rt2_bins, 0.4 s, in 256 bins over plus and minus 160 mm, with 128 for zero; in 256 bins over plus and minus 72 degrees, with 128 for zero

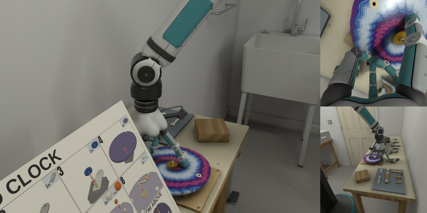R 560 337 45, 0 0 -100, 10 99 0, 0, tips 0 -6 131, 99 -32 140, 6 3 132, -5 3 132, -98 -32 141. Base. Camera 192 906 524, 45 -78 -43, -86 -50 1

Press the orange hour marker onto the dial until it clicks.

0 129 128 135 128 128 128 255 128 128 128 123 129 131 128 128 128 128 128 128 132 130 130 128 128 128
